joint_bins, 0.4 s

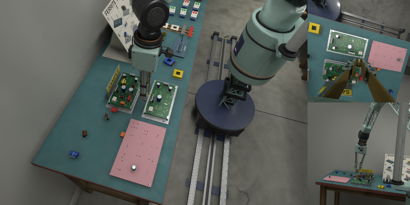R joints -47 42 106 11 29 32, 538 588 122, -2 11 -99, -10 99 11, 21. Torso joints 158. Base. Camera 418 1045 772, 9 -54 -84, -96 -28 7

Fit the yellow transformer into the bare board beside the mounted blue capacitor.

138 125 141 172 120 134 0 128 128 128 128
